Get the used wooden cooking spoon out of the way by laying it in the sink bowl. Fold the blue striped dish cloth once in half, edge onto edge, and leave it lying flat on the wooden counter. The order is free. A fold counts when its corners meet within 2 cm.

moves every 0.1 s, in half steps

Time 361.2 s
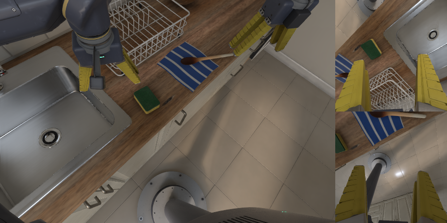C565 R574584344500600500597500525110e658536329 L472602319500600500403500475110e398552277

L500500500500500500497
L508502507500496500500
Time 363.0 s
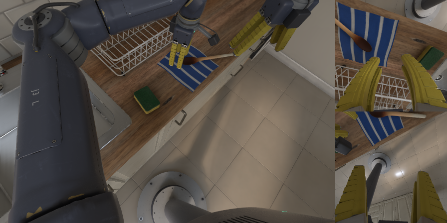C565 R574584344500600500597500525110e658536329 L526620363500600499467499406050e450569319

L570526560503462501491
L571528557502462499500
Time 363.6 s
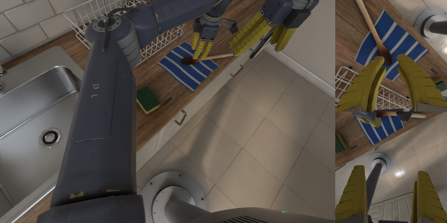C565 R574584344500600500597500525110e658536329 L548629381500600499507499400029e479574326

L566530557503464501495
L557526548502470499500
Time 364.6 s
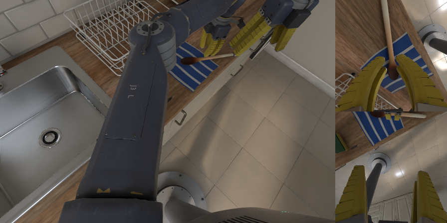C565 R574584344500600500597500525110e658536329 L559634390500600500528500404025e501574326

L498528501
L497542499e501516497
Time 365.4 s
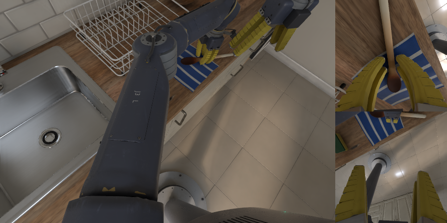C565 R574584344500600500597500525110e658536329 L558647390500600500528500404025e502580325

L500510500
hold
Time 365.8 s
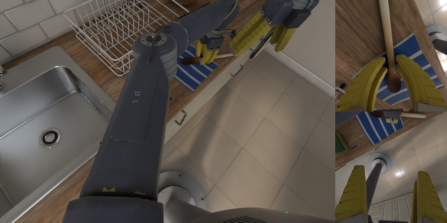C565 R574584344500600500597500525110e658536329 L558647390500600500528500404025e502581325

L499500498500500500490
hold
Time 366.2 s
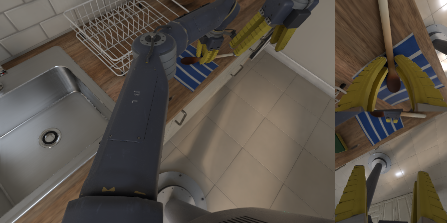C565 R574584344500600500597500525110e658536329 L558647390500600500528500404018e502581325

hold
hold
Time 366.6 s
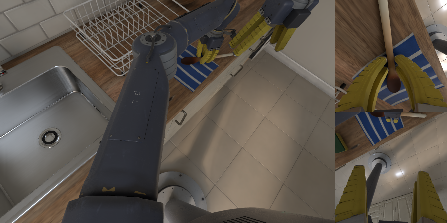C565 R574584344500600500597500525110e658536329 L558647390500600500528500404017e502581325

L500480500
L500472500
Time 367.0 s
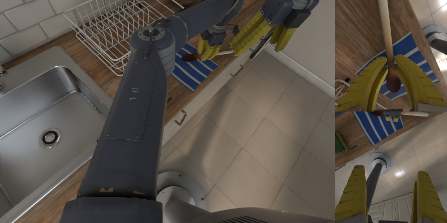C565 R574584344500600500597500525110e658536329 L558641390500600500528500404017e501578326

L500456500
L500460500
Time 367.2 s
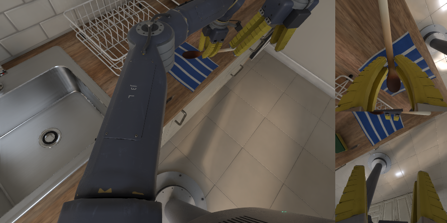C565 R574584344500600500597500525110e658536329 L558636390500600500528500404017e500575326

L500470500
L500484500
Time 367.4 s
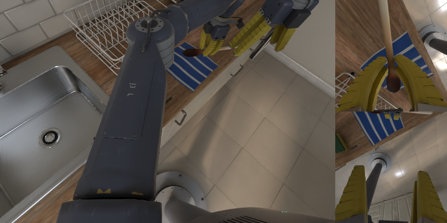C565 R574584344500600500597500525110e658536329 L558634390500600500528500404017e499573327

hold
hold
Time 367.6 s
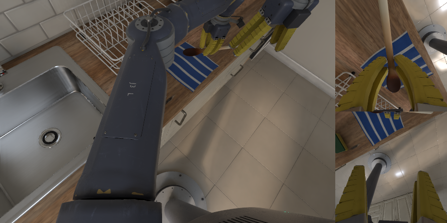C565 R574584344500600500597500525110e658536329 L558634390500600500528500404017e500572327

L486492487500490500500
L473482472500480500500
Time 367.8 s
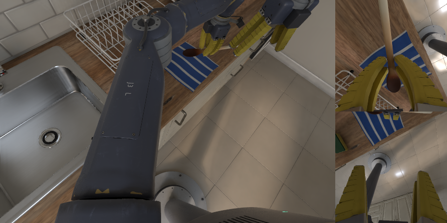C565 R574584344500600500597500525110e658536329 L558633389500600500531500405017e498572327

L456476458500470500500
L449476450499464498500
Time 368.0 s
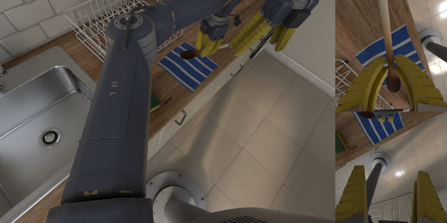C565 R574584344500600500597500525110e658536329 L552630384500600501543501410017e489572327

L446480445497460499500e412516490
L444484444497460499500
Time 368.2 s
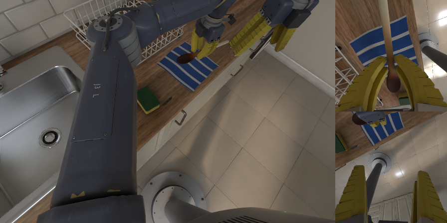C565 R574584344500600500597500525110e658536329 L547628378501600501555500417017e480573326

L443492443498462501500
L438498443498466501500
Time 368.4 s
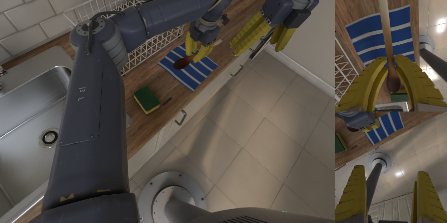C565 R574584344500600500597500525110e658536329 L541627372500600501566501425017e471575324

L428502441498478501500e409500477
L418502438
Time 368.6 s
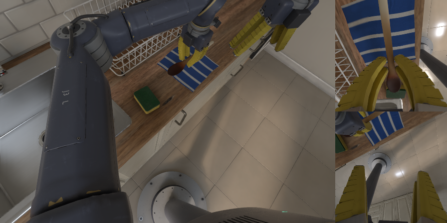C565 R574584344500600500597500525110e658536329 L533627366500600501571501429017e462576322

L407500435
L403500433
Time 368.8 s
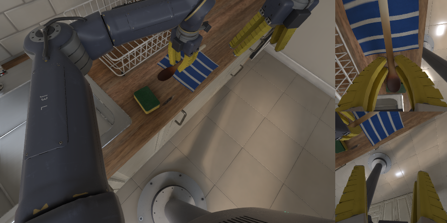C565 R574584344500600500597500525110e658536329 L523627359500600501571501429017e451576318

L403500433
L404502435
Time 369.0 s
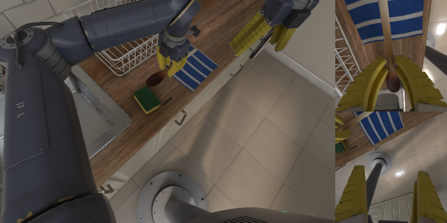C565 R574584344500600500597500525110e658536329 L514627353500600501571501429017e440576313

L404502435e404506439
L403502433
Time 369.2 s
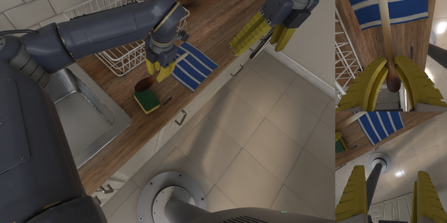C565 R574584344500600500597500525110e658536329 L504627346500600501571501429017e430576307

L403500433
L403500433
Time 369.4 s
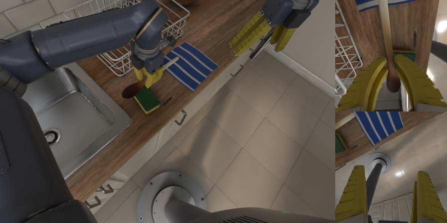C565 R574584344500600500597500525110e658536329 L494627339500600501571501429017e420576300

L404500435
L402502435
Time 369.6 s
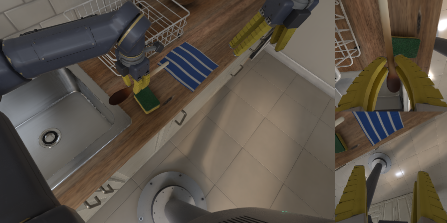C565 R574584344500600500597500525110e658536329 L484627332500600501571501429017e411576291

L404500435
L404500435
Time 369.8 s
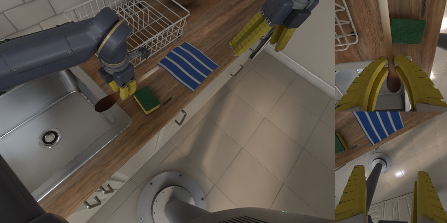C565 R574584344500600500597500525110e658536329 L474627326500600501571500429017e403574282

L404500435
L404500435
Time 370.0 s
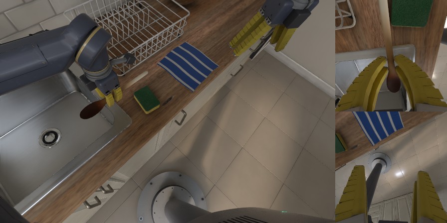C565 R574584344500600500597500525110e658536329 L464627319500600501571500429017e396573271

L406500434
L404500435
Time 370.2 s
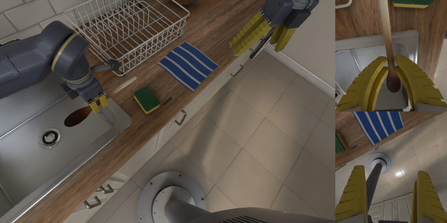C565 R574584344500600500597500525110e658536329 L454627312500600501571500429017e390570259

L404500435
L404500435e467478379
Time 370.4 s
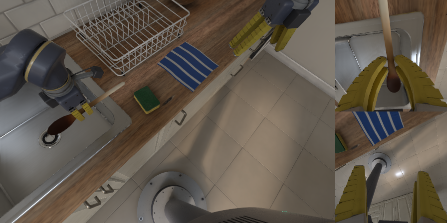C565 R574584344500600500597500525110e658536329 L444627306500600500571500429017e385567246

L407500435
L407504435
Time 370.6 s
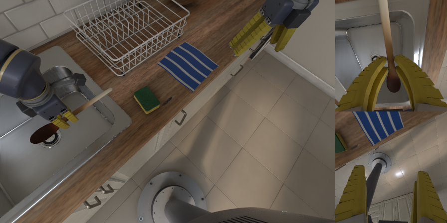C565 R574584344500600500597500525110e658536329 L434627299500600500571500429017e382565233

L408516437
L411532440
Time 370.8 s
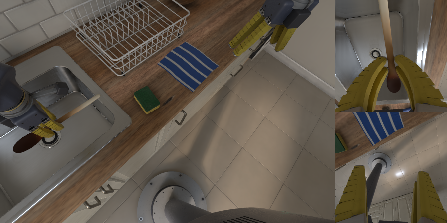C565 R574584344500600500597500525110e658536329 L425630292500600500571500429017e381561221

L425558448
L440580458
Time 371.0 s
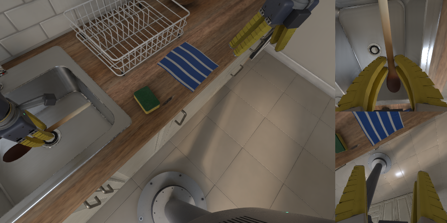C565 R574584344500600500597500525110e658536329 L418636287500600500571500429017e381558213

L459600472
L474608482
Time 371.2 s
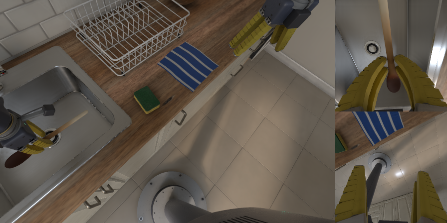C565 R574584344500600500597500525110e658536329 L414647285500600500571500429017e381557210

L484612488
L488612491
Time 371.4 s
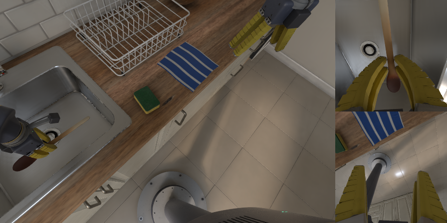C565 R574584344500600500597500525110e658536329 L412659284500600500571500429017e381560212

L492614493
L492610493
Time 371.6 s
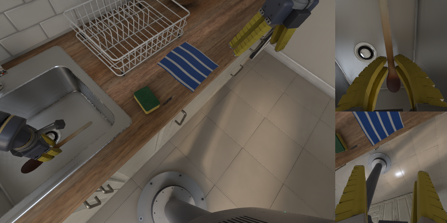C565 R574584344500600500597500525110e658536329 L411671283500600500571500429017e381564216

L493594495
L495576496
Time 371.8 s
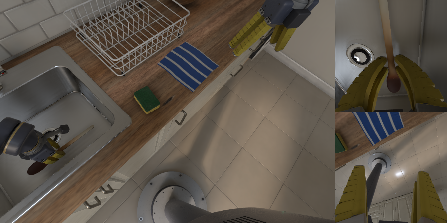C565 R574584344500600500597500525110e658536329 L410680282500600500571500429017e381569219

L497554499
L499540498
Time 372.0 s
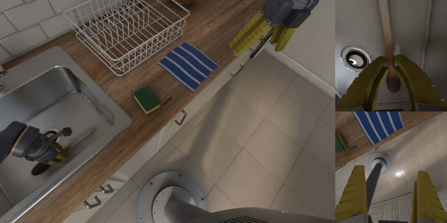C565 R574584344500600500597500525110e658536329 L410685282500600500571500429017e382572221

L499530498
L499526498500500500518
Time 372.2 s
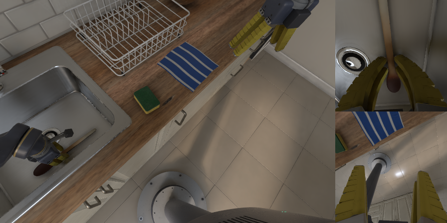C565 R574584344500600500597500525110e658536329 L410688282500600500571500429017e382573222

L500516500
hold
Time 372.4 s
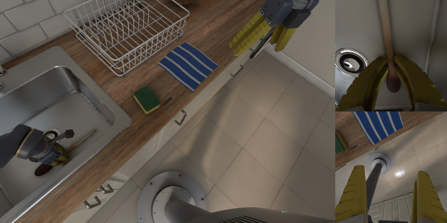C565 R574584344500600500597500525110e658536329 L410690282500600500571500429022e382575222

L500500500
hold
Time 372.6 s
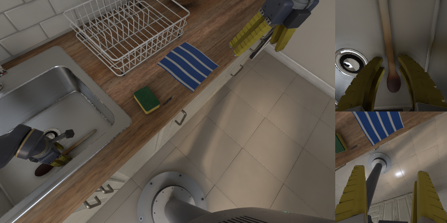C565 R574584344500600500597500525110e658536329 L410690282500600500571500429036e382575222

hold
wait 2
R495512512498506501496 L500480500
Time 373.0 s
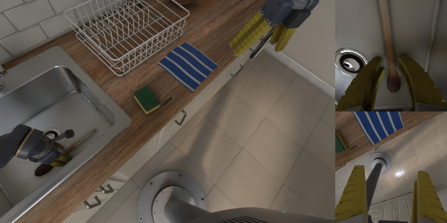C565 R574584344500600500597500525110e658536329 L410690282500600500571500429036e382575222

R490526526496516500488 L501458502
R484544541492524502500 L502434503
